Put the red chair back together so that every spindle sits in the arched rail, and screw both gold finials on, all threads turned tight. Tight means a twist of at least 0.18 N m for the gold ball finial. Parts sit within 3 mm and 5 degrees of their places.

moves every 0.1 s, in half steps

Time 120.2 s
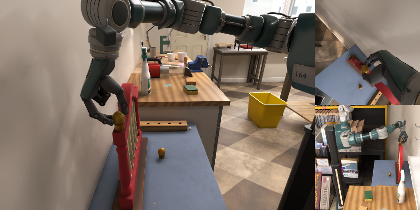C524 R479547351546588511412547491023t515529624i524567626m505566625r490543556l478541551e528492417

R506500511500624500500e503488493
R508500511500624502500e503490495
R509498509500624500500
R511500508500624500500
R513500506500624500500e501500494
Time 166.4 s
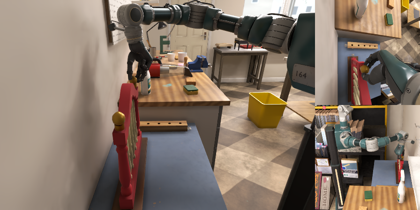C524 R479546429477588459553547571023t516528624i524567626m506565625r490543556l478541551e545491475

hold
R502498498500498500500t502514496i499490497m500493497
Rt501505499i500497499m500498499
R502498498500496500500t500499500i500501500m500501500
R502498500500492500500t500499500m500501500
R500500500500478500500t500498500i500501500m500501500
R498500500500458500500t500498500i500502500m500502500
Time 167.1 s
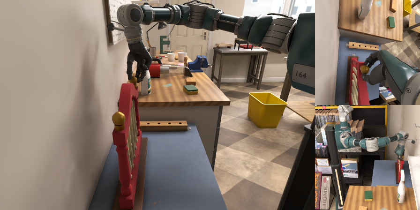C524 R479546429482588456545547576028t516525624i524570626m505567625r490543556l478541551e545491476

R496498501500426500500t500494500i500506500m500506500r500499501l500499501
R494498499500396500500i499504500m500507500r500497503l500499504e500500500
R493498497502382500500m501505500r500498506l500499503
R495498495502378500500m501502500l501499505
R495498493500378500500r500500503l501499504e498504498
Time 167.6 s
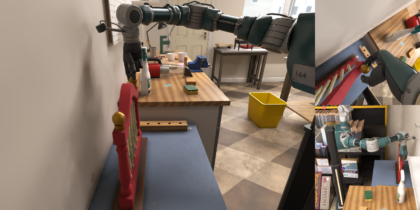C524 R478546429520588457474547584039t516520624i523574626m506574625r490540561l478540555e545492475

R495498493500378500500r500500502l501499504e498502498
R496498490502378500500r500500502l500500502e498504498
R500500488502378500500t499500500r500500502e495506497
R502498488500378500500r500500502l500500501e498510500
R504498487500378500500r500500502e498510500
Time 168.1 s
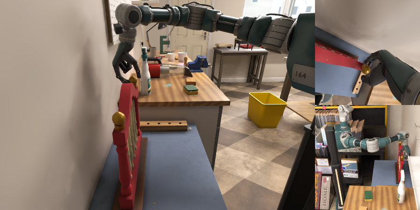C524 R478546428547588498413547517039t515520624i523574626m506574625r490540565l478539559e544493475

R506500489500378500500e496510499
R508498489502378500500e496512499
R509498491500378500500e496512499
R511498492500378498500e498512500
R513500494500380498500e498512500
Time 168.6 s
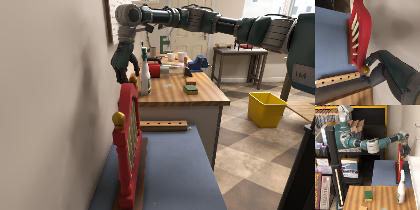C524 R479546428520588543452547426039t515520624i523574626m506574625r490540566l478539560e544495475

R514498496500380500500e498510500
R514500498500378500500e498510500
R514498500500378500500e498508500
R512500502502378498500
R511498504502378500500
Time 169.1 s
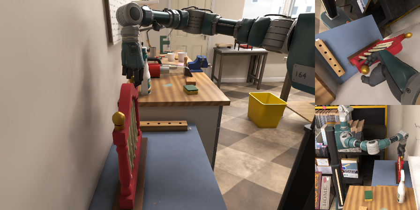C524 R479546428475588541533547418039t515520624i523574626m506574625r490540566l478539560e544497475

R509498507500378498500
R509498509500378498500e500506502
R508500509502378500500
R503498508502378500500e500496498
R501500508502378498500
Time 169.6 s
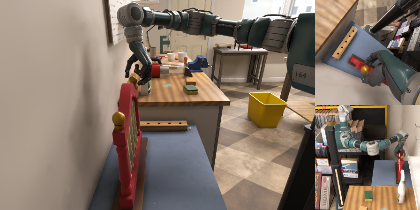C524 R480546428452588498587548491039t515520624i523574626m506574625r490540566l478539560e544498476

R499498508500386498500
R501500504500426500500
hold
R504498497
hold
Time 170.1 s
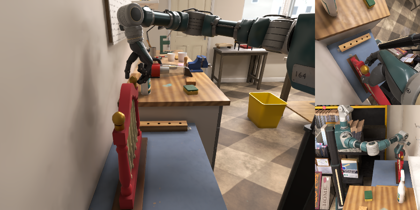C524 R480546429460588473579547538039t515520624i523574626m506574625r490540566l478539560e544499476

R504498497500500500500t500502500i500496499m500497500
Rt500504500i500494499m500495500
R502498498500502500500i500495500
R502498498500504500500t500503500i500497500m500495500
R504498497500506500500t500503500i500501500m500495500
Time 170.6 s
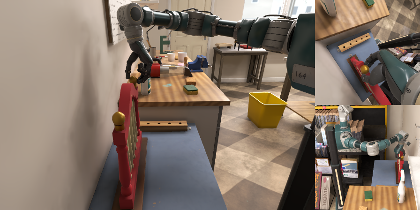C524 R480546429460588474580547537030t515524624i523569625m506569625r490540566l478539560e544499476

R504500497500508500500t500503500m500495500
R504498497500510500500t500503500m500499500
R504498497500518500500t500499500
R503498495500532502500t501507498i500496499m500496498r500500499l501500499
R503500493500556502500t502515496i500492499m499491497r500500497l501500497e500498500
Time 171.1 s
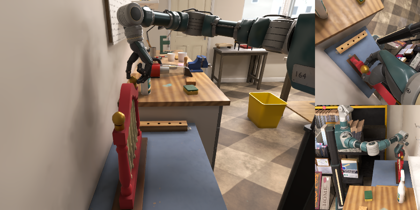C524 R480546428455588482585548521026t515527623i523568625m506566625r490540565l479539559e544499476

R505500491500578500500t502520494i499490498m499489496
R502498489500600500500t502515496i499493498m500491497r500500497l501500497e497492494
R502500489500614502500t502512497i499495499m500493498r500500497
R500498490500622502500t502515497i499494499m500492498r500500497l500500498
R496498490498626502500t503517495i499493498m500491497r500500497l500500498e500500500
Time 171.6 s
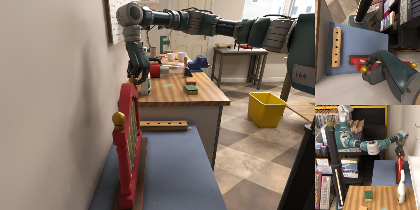C524 R479546427460588525567547443023t514527624i524567625m506565625r490540560l479539555e544498475

R495500493498626502500t503520494i499492498m500490496r500500497l500500498e500492498
R495500495498626502500t503519494r500501497l500501498
R493500497500624502500l500501498
R494498499500624500500t504519494
R494498501500624502500r499501499l500501499e502490500
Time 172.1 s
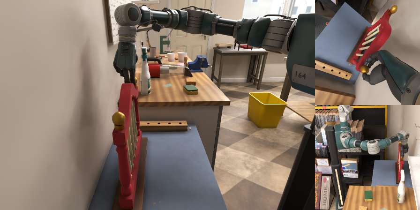C524 R478546427505588547479547414023t513528624i524567625m506565625r490541557l479540552e543497475

R496500503500626502500
R499500506500626502500
R499500506500624502500t505518495r500502499l500501499e502490500
R501500508500624502500
R503498508500624500500
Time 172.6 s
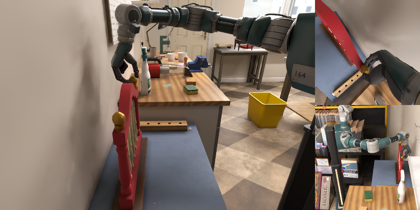C524 R478546428543589517414546480023t514528624i524567625m506565625r490543556l478542551e544494475

R506500509500624500500e500494498
R508500509502624500500e502490498
R509500507502626500500e502492498
R511500506500626500500e500494498
R513500504500624500500
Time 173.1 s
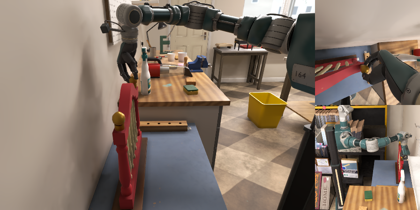C524 R478546429535588468443547568023t515529624i524568625m507565625r490543556l478542551e545492476

R514500502500624500500
R514500500500624500500i498490497e498500498
R514500498500624500500e497496496
R514500496500626500500e497498496
R513500494500618500500e497500496
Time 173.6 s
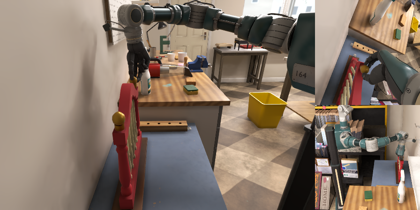C524 R479546429487588454535547581023t515528624i524567625m506565625r490543556l478542551e546491476

R509500494500576500500
R504498497500530498500
hold
hold
Rt503513496i499493498m499492497
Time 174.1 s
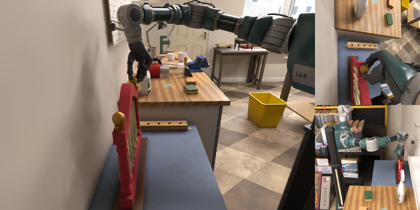C524 R479546429478588458553547571023t515528624i524567625m506565625r490543556l478542551e545491475

R502500498500496500500t501505499i500498499m500497499
Rt500499500i500501500m500501500
R502498498500492500500t500499500i500501500
R500500500500478500500t500498500i500502500m500502500
R500500500500458500500t500498500i500502500m500502500
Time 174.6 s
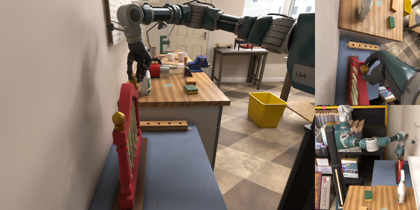C524 R479546429482588456545547576028t515526624i524570625m506568626r490543556l478542551e545491475

R496498501502426500500t500494500i500505500m500507500r500499501l500499501
R494498499502398500500t500494500i500504500m500507499r500499502e500498498
R493498497500382500500i500501500m500504499r500498506l501498505
R493498495500378500500m500501500r500499504l501499503
R495498495500378500500l501499506
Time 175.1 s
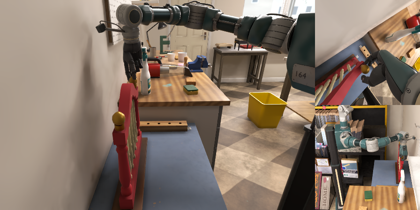C524 R478546429525588459465547581039t514520624i524573625m506574625r490541561l478540555e545492475

R495498493502378500500r500498503e498504498
R496498490500378500500i500501500r500498503l500499504e498502498
R500498488500378500500r500499503e498504498
R502500488500378500500e498510500
R504500487502378500500r500501501e498506498
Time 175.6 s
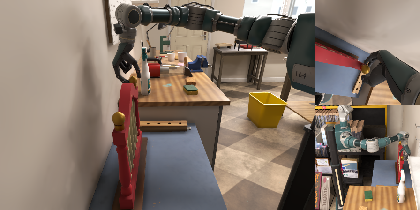C524 R478546428547588503412547508040t514520624i524574625m506574625r490539565l478539560e544493475

R506500487502378500500r500501501
R508498489500378500500r500501501
R511498490500378498500
R511498492500380498500e498512500
R511498492500380500500e498506498
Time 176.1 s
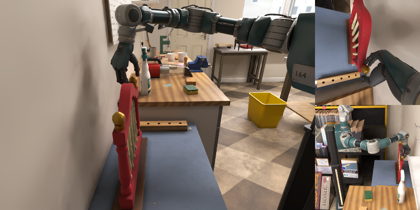C524 R479546428520588543451547426040t514520624i524574625m506574625r490540566l478539560e544495475

R514500496500378500500e498508500
R514500498500378500500e498510500
R514498500500378498500e498510500
R513498504502378498500e498508498
R511498506502378500500e498508500
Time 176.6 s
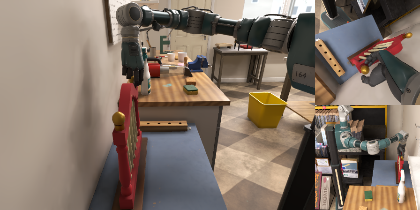C524 R479546428471588538542547423040t514520624i524574625m506574625r490540566l478539560e544497475

R511500506500378500500e500506502
R509498507500378498500
R506498509502378498500
R503498508502378498500
R501500508502378498500e500502500
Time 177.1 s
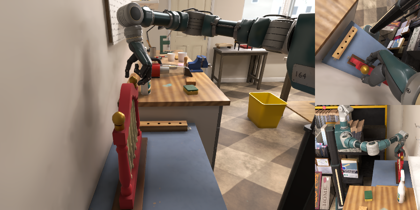C524 R480546428453588493588547501040t514520624i524574625m506574625r490540566l478539560e544499476

R501500508500386500500e500494500
R501498504500426500500e500498500
hold
hold
hold
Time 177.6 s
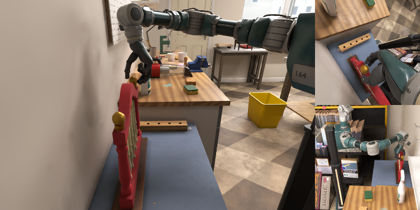C524 R480546429460588474580547538040t514520624i524574625m506574625r490540566l478539560e544499476

Rt501502500i500498500m500497500
R504498499500502500500t501504500i500496500m500495500
R504498499500504500500i500496500m500495500
R504498497500506500500t500503500i500496500m500495500
R504500497500508500500t500503500i500496500m500495500
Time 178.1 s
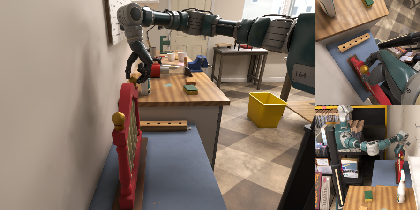C524 R480546429460588475581547535030t515524624i524569625m506568625r490540566l478539560e544499476

R504500497500510500500i500496500m500495500
R504498497500518502500t500503500i500501500m500495500
R503498495500532502500t500499500i499500500m500499499
R503498493500554500500t501507499i499496499m500496498r500500499l501501499
R502500489500578500500t501514497i499492499m500493497r500500497l501501497e497500496
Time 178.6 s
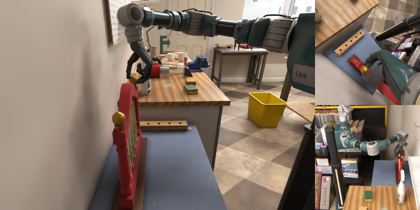C524 R480546429454588488588547509025t515526624i523567625m506565625r490540565l479539559e544499476

R502498488500600502500t501511498i500494499m500494498e500496498
R500498488500616502500t501512497i499494498m500492497r500500497l501500497e500496498
R498500488498622502500t502513496r500500497e500496498
R496500490498624502500i499494498l500500498e500498500
R495498493498626502500r500500497l500500498e500498500
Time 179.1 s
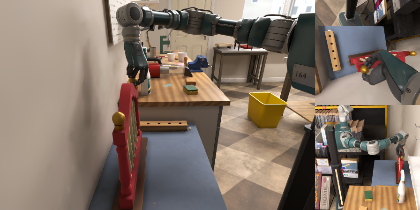C524 R479546427466588533553547429024t514527624i524566625m507565625r490540560l479540555e544498475

R493498495500626502500t502516496i499493498m499491497l500500498e500494498
R493498497500624502500t503518495i499492498m499490496r500501497l500501498
R494498499500624502500i499491498l500501498
R494498501498624502500e502494502
R494498503500626502500r499501499l500501499
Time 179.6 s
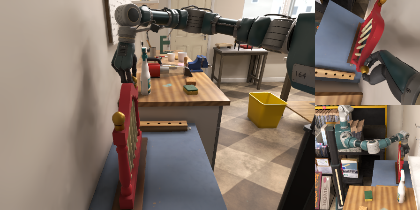C524 R478546427514588545461547421023t514528624i524566625m506565625r490541557l479541552e544496475

R497498507500626502500e502488500
R499498508500624502500
R502498510500624502500r500502499l500501499
R504498510500624500500e502492500
R506498509500626500500e499488496
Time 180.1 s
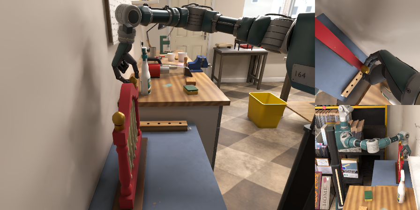C524 R478546428546588506411546499023t514528624i524566625m506566625r490543556l478542551e544494476

R508498509502626500500e499486494
R511498508502624500500
R513498506500624500500
R513498506500624500500t505516495i498490497m500489496e500500500
R515498504500624500500e497496496
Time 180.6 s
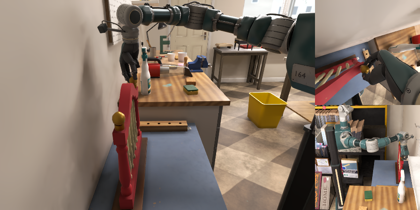C524 R478546429527588461459547578023t515528624i524566625m506565625r490543556l478542551e545492476

R516498499500624500500e497496496
R516498497500626500500e497498496
R515498495500626498500e497500496
R513498494500616498500e497500496
R509498494500576500500
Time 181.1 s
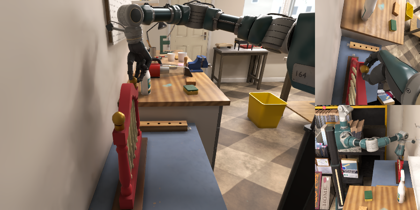C524 R479546429483588456542547577023t516528624i524567625m506565625r490543556l478542551e545491476

hold
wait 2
Rt501508498i499495499m500495498
Rt501500500i500500501m500499500
R502498498500496500500t500499500i500501500m500501500
R502500498500490500500t500499500i500501500m500502500
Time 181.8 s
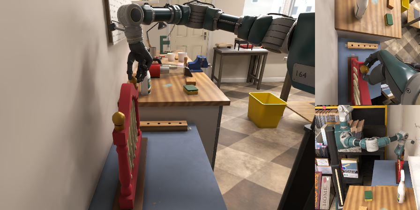C524 R479546429477588459552547571026t516526624i524568626m506566625r490543556l478542551e545491476

R500500498500478500500t500498500i500502500m500502500
R500500500500460500500t500497500i500502500m500503500
R498498500500428500500t500494500i500505499m500507499r500498503l500498503
R494498499500400498500m500506500r500497504l500499503e500500498
R494498499500384498500i499502500m500503500r500498506l500499503
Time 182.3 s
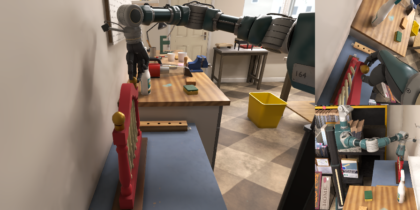C524 R479546429495588453521547586036t515522624i524572625m506572625r490542558l478541552e545492476

R493498495502380500500r500500504l501498504
R495498493500380500500r500500503e498504498
R495498493500382500500t500500501r500500502l501499503e498502498
R496498490500382500500r500500502e498502498
R498500490502382500500r500500502l500500502e498506498
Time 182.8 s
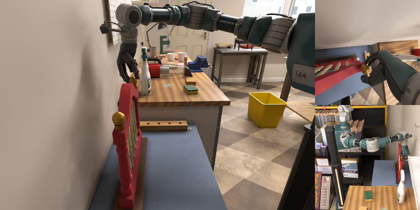C524 R478546429541588476431547554039t515520624i523573625m506574625r490541564l479539558e545492475

R500498488502380500500r500500502e498508498
R504498487500380500500e498510500
R506498487500382500500e498510500
R508500489500382500500e498510500
R509498491500382500500l501500501e498510500
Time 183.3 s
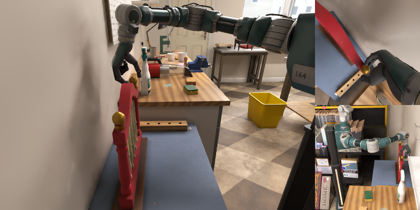C524 R478546428543588520415547476039t515520625i523573625m506574625r490541566l478539559e544494475

R511500492500382500500e496514501
R511498492500382500500e498510500
R514500496502380498500
R514498498502380498500
R514500500500382498500
